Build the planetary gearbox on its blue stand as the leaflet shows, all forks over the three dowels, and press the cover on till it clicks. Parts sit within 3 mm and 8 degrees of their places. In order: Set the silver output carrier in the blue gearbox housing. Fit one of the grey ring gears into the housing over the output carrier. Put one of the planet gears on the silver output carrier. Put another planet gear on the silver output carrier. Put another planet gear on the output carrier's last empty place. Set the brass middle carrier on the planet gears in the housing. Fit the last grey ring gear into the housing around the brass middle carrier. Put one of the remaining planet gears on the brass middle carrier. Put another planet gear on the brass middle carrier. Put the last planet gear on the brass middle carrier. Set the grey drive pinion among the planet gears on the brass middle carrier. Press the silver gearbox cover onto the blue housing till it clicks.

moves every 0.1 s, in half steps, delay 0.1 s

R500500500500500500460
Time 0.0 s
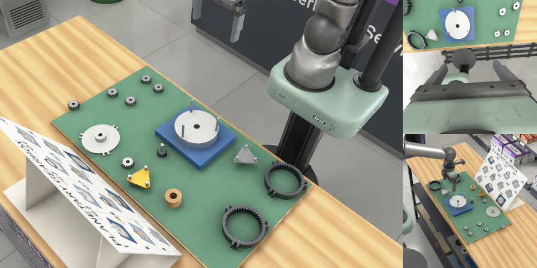C549 R515635457500600500426500568110e595564497

R505500490500502500460
R514500477500504500466
R529504455500510500500
R544510430500516500500
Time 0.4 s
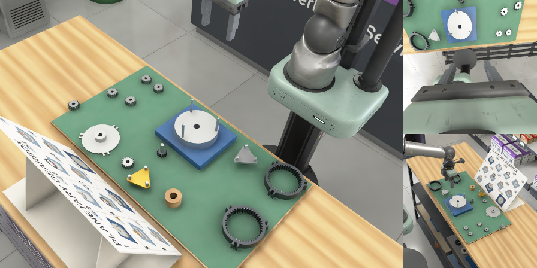C549 R517635453500600500428500570068e595564497

R551518415500518500500
R554526413500518500500
R551538417500518500500
R549552421500516500500
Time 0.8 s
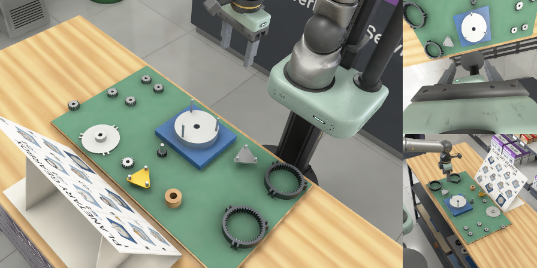C549 R529640435499600500438500579068e595564495

R544564428500514500500
R539576438498514500500
R532586449498512500500
R527594459500508500500
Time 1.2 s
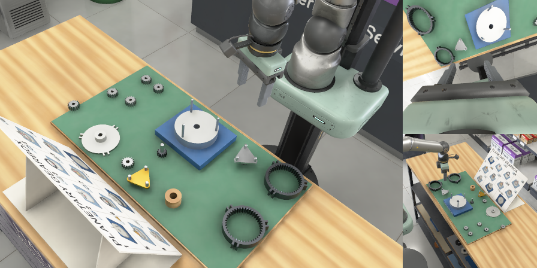C549 R538656420499600500448500585068e591565487

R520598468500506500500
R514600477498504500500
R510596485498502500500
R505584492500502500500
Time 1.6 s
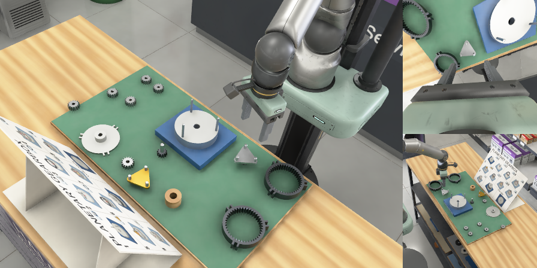C549 R543680413500600500451500587068e583568473

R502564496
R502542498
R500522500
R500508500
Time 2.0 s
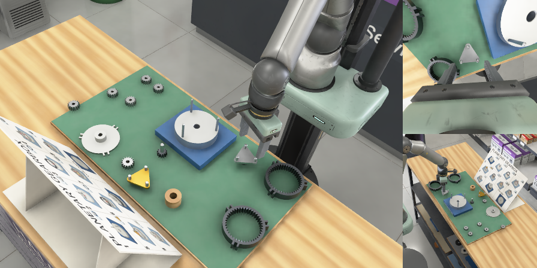C549 R543690412500600501452499588068e579570468

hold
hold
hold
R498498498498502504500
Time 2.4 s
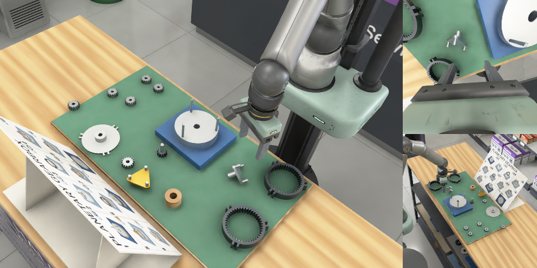C549 R543691412500600500452499588068e579570467

R499498494495504510500
R497500490494508517500
R495500487493512523500
R496498483491514527500
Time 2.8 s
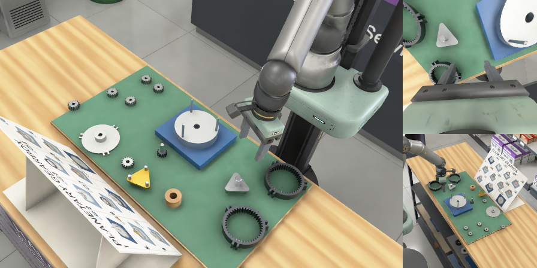C549 R542691411490599497456498590068e581570468

R496496483489514527500
R496496481489514529500
R496498483489514529500
R498496484489514529500
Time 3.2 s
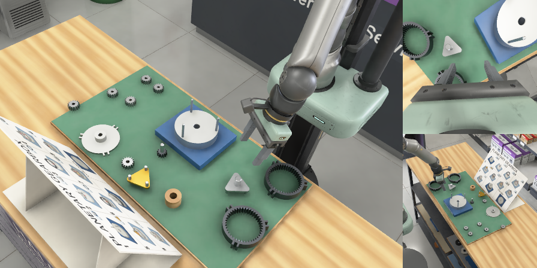C549 R542690407468594491467498594068e587569468

R496496483489514527500
R496496485491512523500
R497498490492510519500
R499498492494506515500
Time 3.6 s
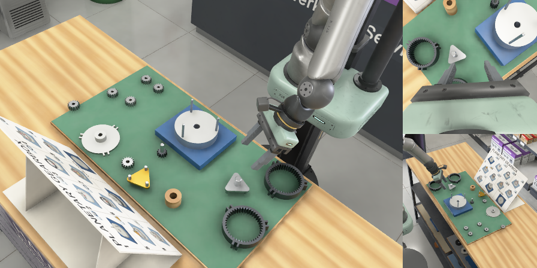C549 R541690403449585488477500597068e595570463

R499498494497504510500
hold
hold
hold
R500496500502500496500
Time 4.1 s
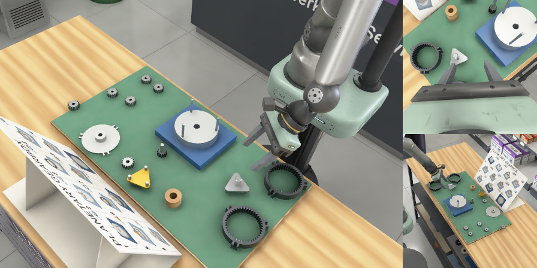C549 R541689403445583488478500598068e597570461

R498492498505500488500
R496492496508498479500
R497496494511494469464
R497498490512494465500
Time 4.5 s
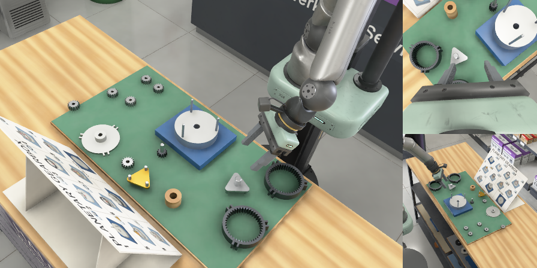C549 R540688402455589492477498597068e591570463

R497500490514494465500
R499500490514494465500
R499500490514494463500
R499500492514494463500
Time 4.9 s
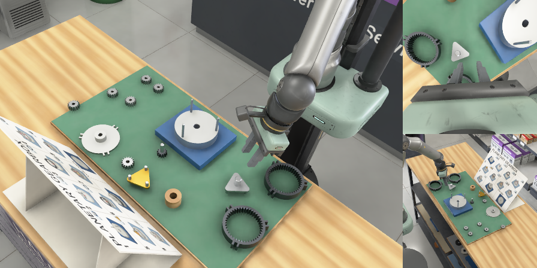C549 R540688400477597499473495596032e584571462

R497500492512494465500
R497500492512494465500
R497500492514494463500
R497498492514494465500
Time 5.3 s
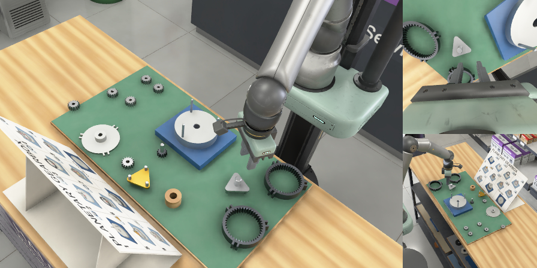C549 R539687398504600509467493594032e574576456

R497498492514494465500
R497498492514494465500
R495498491514494465500
R497498494514494465500
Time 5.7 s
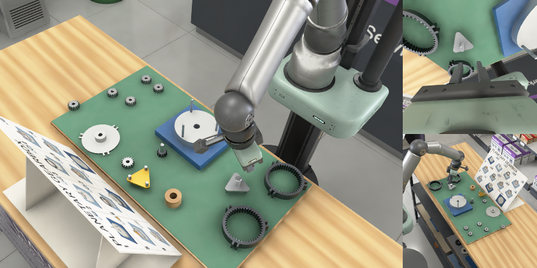C549 R538687396533592522459493591032e560587446

R497498492514496465500
R495498491514496465500
R495496491514494465500
R495498491512494465500
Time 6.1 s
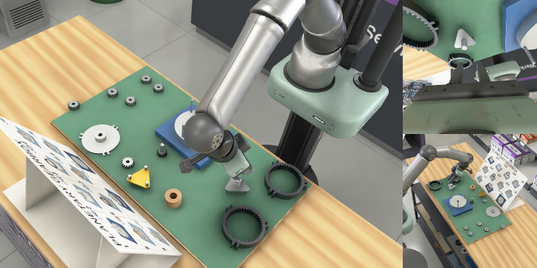C549 R538686394552579531455495589032e552596441

R495498491512494465500
R495500493513496469500
R495502493511496473500
R496504496508496481500
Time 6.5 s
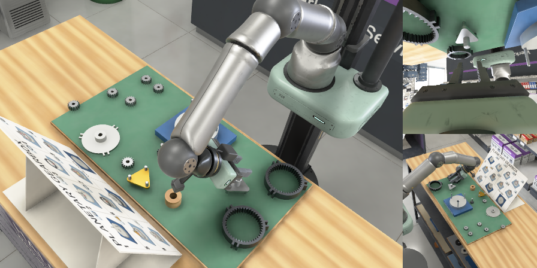C549 R536686392570558542450498587032e542614433

R498508498505498487500
hold
hold
R500500500
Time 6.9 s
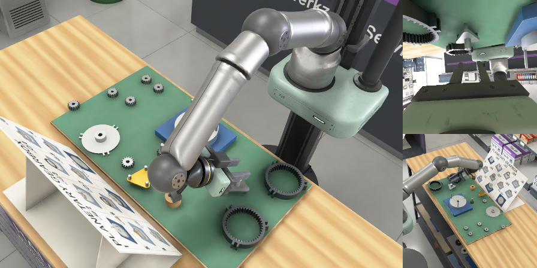C549 R536687392574550544449500586032e540619432

hold
hold
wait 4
R502514498
R502530498
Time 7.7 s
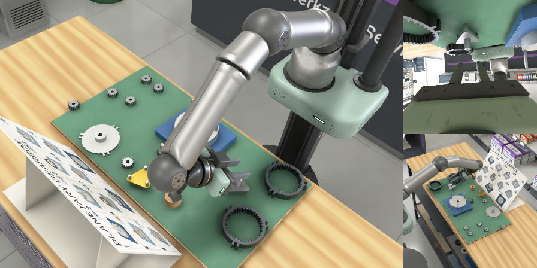C549 R536687392574551544449500586032e540619432

R500542500
R500546502
R502540500
R500530498
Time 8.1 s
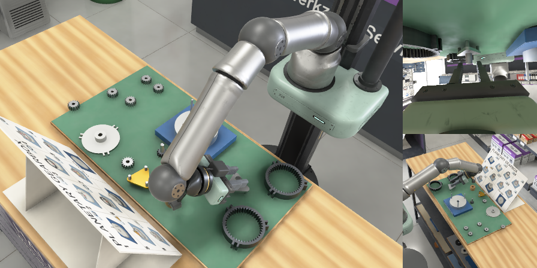C549 R536696392574550544449500586032e539623430

R500516500
hold
R500500500500500500500
R500500500500500500468
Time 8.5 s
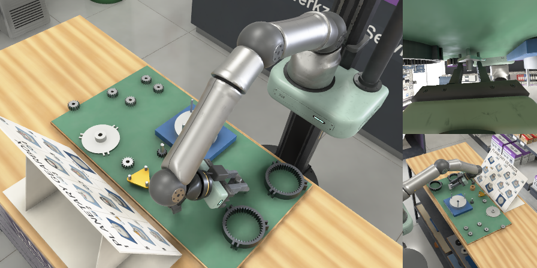C549 R536699392574550544449500586032e538625430

R500500500
hold
hold
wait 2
R500488500
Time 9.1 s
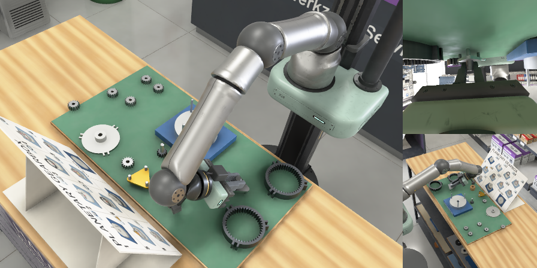C549 R536699392574550544449500586015e538625430

R500474500
R500470500495500508500
R502476500490500517500
R502482500485500525500
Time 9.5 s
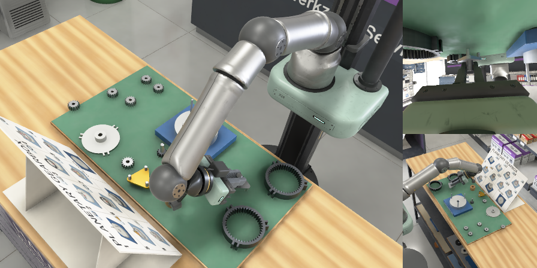C549 R536695392572555543449500586015e541618432

R502490502483500530500
R502496502480500532500
R500498500480500532500
R498500500480500532500
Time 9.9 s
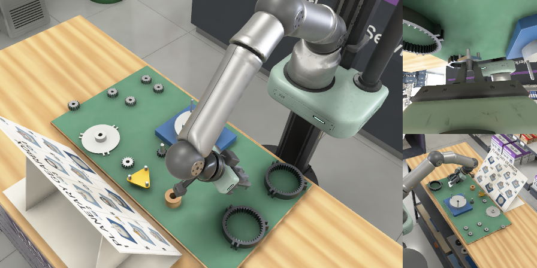C549 R537693392557575534449500586015e548602437

R500500500480500532500
R502500500482500534500
R500500500482500534500
R500500500480500532500
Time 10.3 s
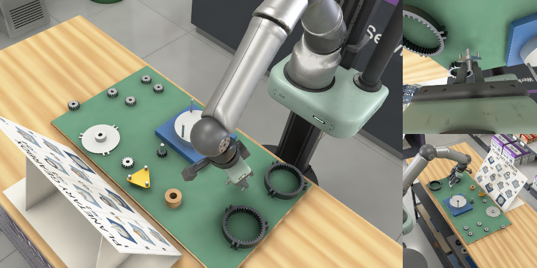C549 R537693392539589523449500586015e556593442

R498502500480500532500
R498502500480500532500
R500500500480500532500
R500500500482500532500
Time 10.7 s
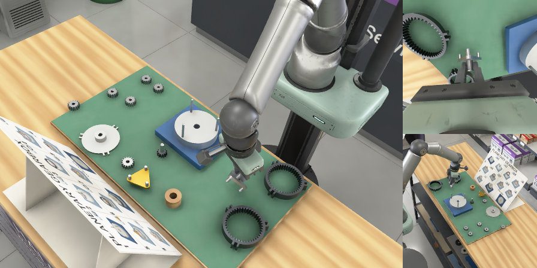C549 R536694392512599507449500586015e568581451

R500500498482500532500
R498500500480500532500
R498500500480500532500
R498502500482500534500
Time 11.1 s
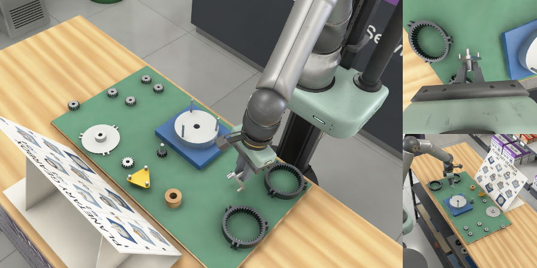C549 R536694392490599494449500586015e576576455

R498502500482500532500
R500502500483500528500
R500502500485500527500
R500504498487500525500
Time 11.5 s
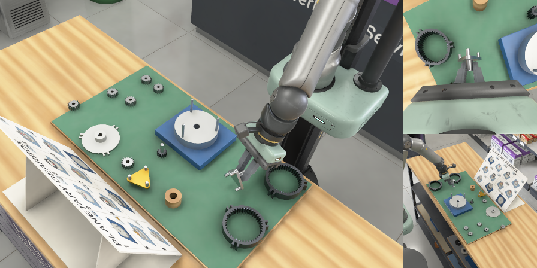C549 R536695392465591479449500586015e591574454

R500506500488500521500
R500506500488500519500
R500506500490502521500
R502510500490502521500
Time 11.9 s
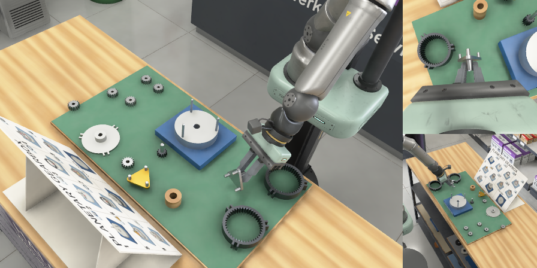C549 R536696392454584471448501586015e605577448

R500514500488500523500e640592435
R498514500490500517500e610588445
R500516498495500510500e562562464
R498518502498500504500e526536479
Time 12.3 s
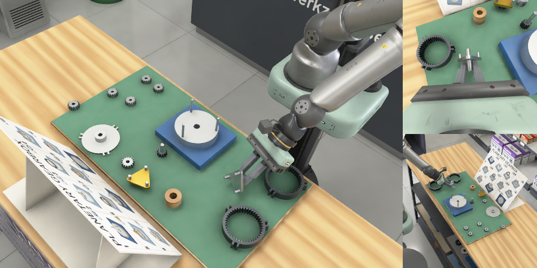C549 R536699391442573465448500586015e632594435

R500514502e512522485
R500512502e505514488
R500512500e503512490
R500508500e501510494
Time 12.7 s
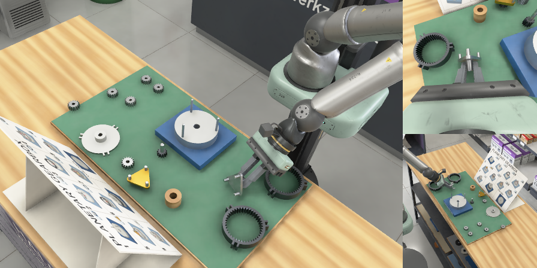C549 R536703392441572464448500586015e636600431

R500504500500500500517e500504498
Re500502500
hold
hold
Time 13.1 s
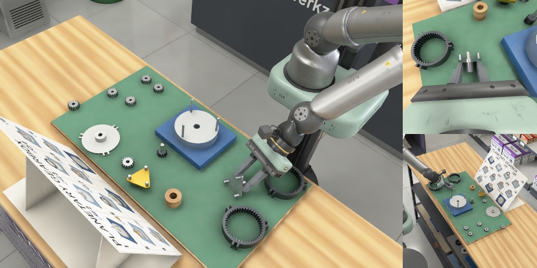C549 R536704392441572464448500586032e636601431

hold
hold
R506490505
R513478509
R521466512
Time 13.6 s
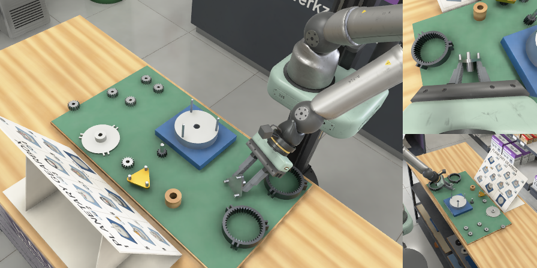C549 R537703392441572464448500586032e636600432

R523460512
R521468512
R513480507
R506490503
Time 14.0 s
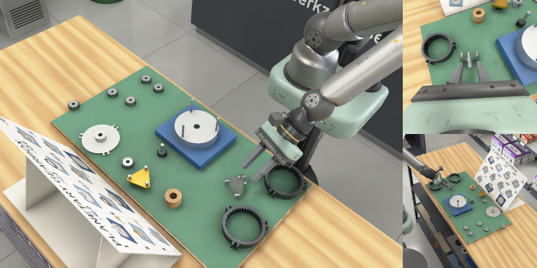C549 R542695395441572464448500586032e638591443

R502496500
hold
R500500500
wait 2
R500490500
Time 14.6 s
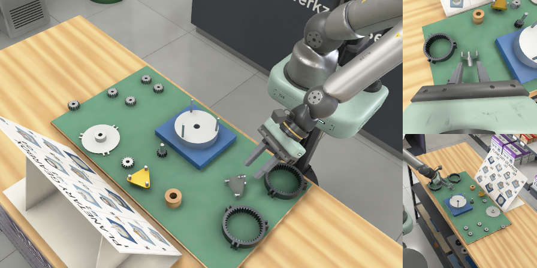C549 R542694395441572464448500586032e638590443

R500482500
R498484500503500494500
R494488495507500489500
R488494495510500485500
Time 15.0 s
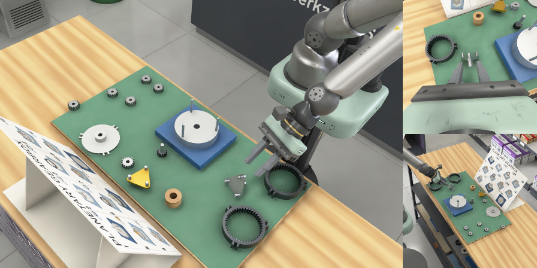C549 R542691395442574465448500586032e633586447

R488498495512502481500
R488498495512500479536
R488496495510500481500e394470535
R493496493510500481500e421486522
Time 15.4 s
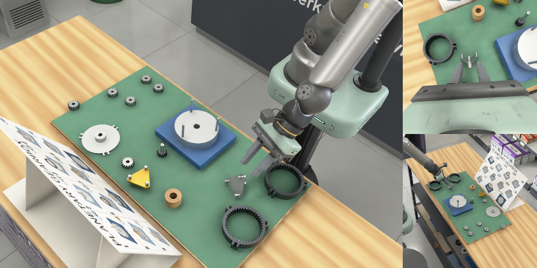C549 R540691394452583472449499586040e607574455

R493498493510500481500
R488500495512500477500
R487502493517500472500
R485502490518500468500
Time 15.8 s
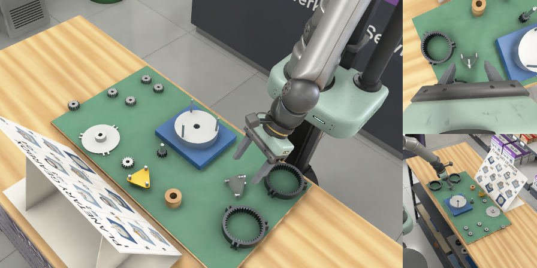C549 R537690393465592480449500586068e592572458

R487502491518500468500
R487500493518500468500
R485502490518500468500
R485500490518500468500
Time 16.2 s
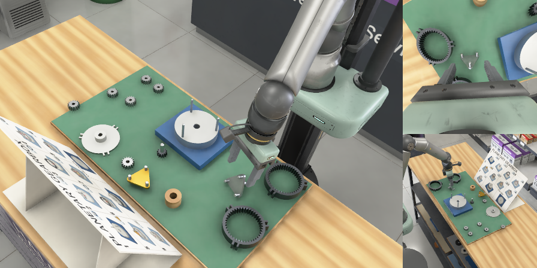C549 R534690391488599493449500586068e579576455

R487500493517500470500
R487500495515500473500
R487500495514500477500
R492500495512500483500
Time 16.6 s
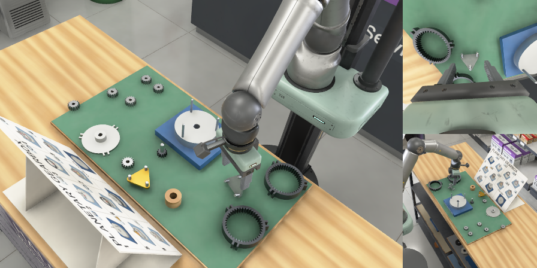C549 R531690389511599506449500586068e568583447

R496500498507500489500
R498500498503500494500
R498500500
hold
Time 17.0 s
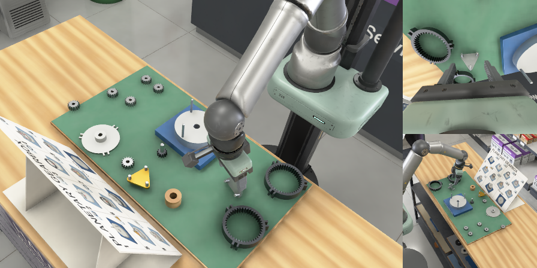C549 R530690388521597512449500586068e564587444

R500500500500500500500
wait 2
R500510500
R500522500
R500538500
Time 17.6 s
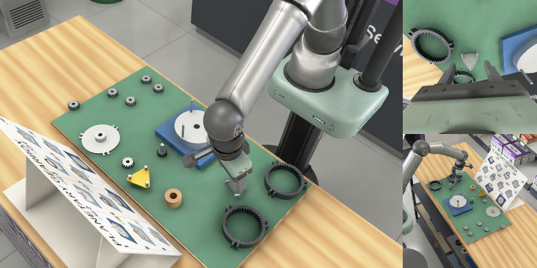C549 R530691388521597512449500586068e563588443

R500548502
R500548502
R500540500
R500530500
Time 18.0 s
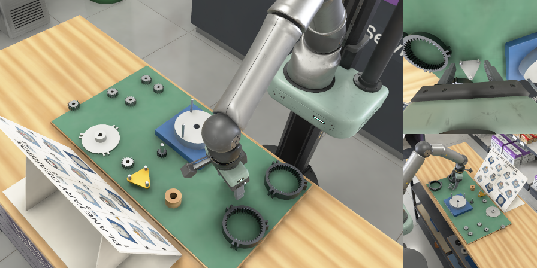C549 R530701388521597513449500586068e561592440

R500522500
R500512500
hold
hold
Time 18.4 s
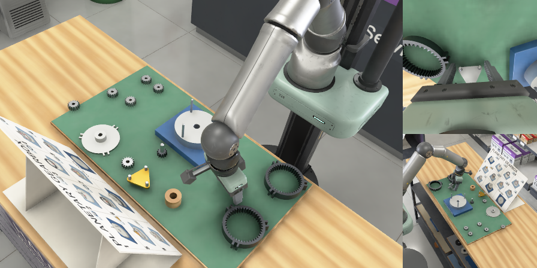C549 R530705388521597512449500586068e560593439

R500500500500500500460
R498500500500500500460
R498500500500500500460
R500500500500500500490
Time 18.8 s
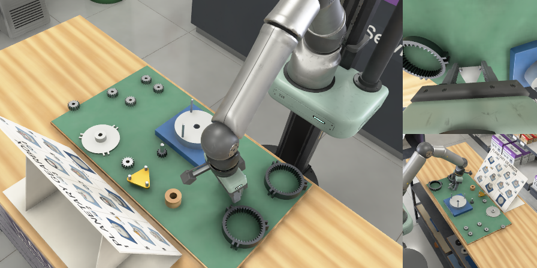C549 R530705388521597512449500586054e560593439

R500500500500500500490
R500500500500500500490
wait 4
R500484500
R498462502
R493436511499506508500
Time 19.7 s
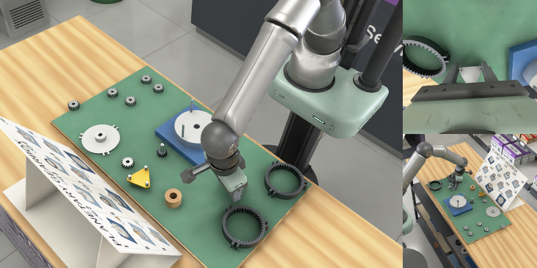C549 R530701388521597512449500586054e561592440

R485420525498512518500
R480426534495514526500
R476446540495518528500
R473462541497520530500
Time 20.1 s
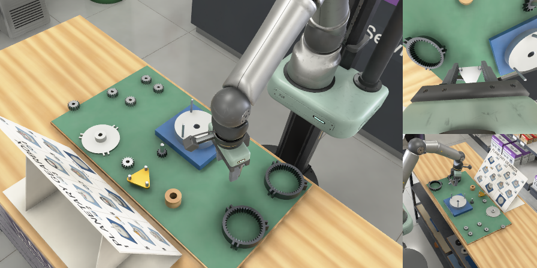C549 R526688394507599508458496590054e568583448

R473470541497520532500
R473476541497520532500
R473480543497518530500
R473484543497518530500
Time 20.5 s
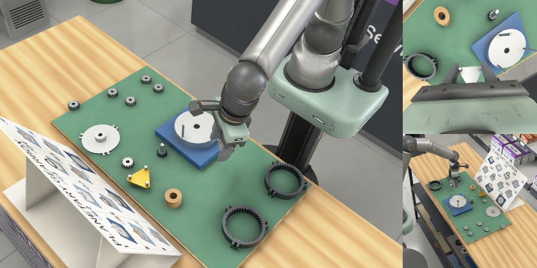C549 R520682403484599506474490596054e577575457

R473486543495520532500
R475488544495520532500
R475490544497520532500
R473490543497520532500
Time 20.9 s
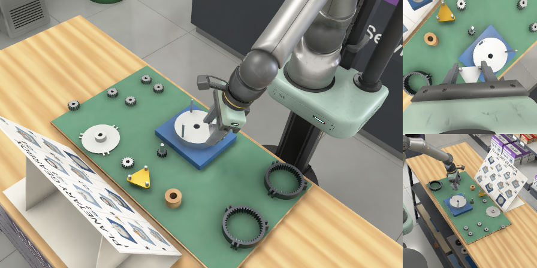C549 R514679413462592506491490599054e584571463

R473490543495520532500
R475492544495520530500
R475494544497520530500
R477494544497520530500
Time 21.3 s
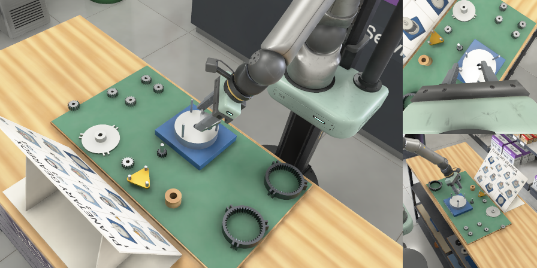C549 R508677423443582510508494599054e590570465

R480494540497518528500
R483496530498512522500
R488498521498508516500
R495504512499506508500
